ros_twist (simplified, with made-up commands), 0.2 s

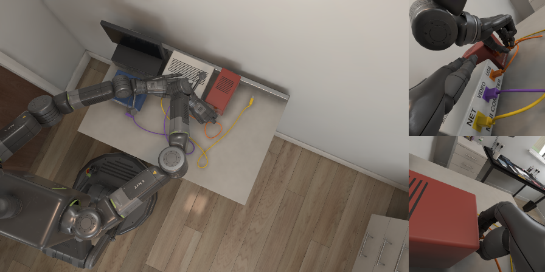R 550 -446 46, 6 -20 -98, -44 -89 15, 8, tips 13 37 124, 24 60 126, 5 59 125, -10 43 55, -22 42 51. L 583 -249 68, 26 -34 -91, -38 83 -42, 29, tips 55 -104 75, 26 -143 97, 4 -153 102, -18 -145 97, -40 -123 85. Base. Camera 271 -523 1363, 14 5 -99, 34 -94 0

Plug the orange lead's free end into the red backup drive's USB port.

right_twist: {linear: {x: -0.001, y: 0.005, z: 0.006}, angular: {x: 0.00, y: 0.00, z: 0.00}}
right_gripper: {position: 0.000}
right_thumb: {thumb_x: -0.003, thumb_y: -0.005, thumb_z: 0.007}
right_index: {index_x: 0.000, index_y: 0.000, index_z: 0.000}
right_middle: {middle_x: 0.000, middle_y: 0.000, middle_z: 0.000}
right_ring: {ring_x: 0.000, ring_y: 0.000, ring_z: 0.000}
right_little: {little_x: 0.000, little_y: 0.000, little_z: 0.000}
left_twist: {linear: {x: 0.000, y: 0.000, z: 0.000}, angular: {x: 0.00, y: 0.00, z: 0.00}}
left_gripper: {position: 0.030}
left_thumb: {thumb_x: 0.000, thumb_y: 0.000, thumb_z: 0.000}
left_index: {index_x: 0.000, index_y: 0.000, index_z: 0.000}
left_middle: {middle_x: 0.000, middle_y: 0.000, middle_z: 0.000}
left_ring: {ring_x: 0.000, ring_y: 0.000, ring_z: 0.000}
left_little: {little_x: 0.000, little_y: 0.000, little_z: 0.000}
cmd_vel: {linear: {x: 0.000, y: 0.000}, angular: {z: 0.00}}
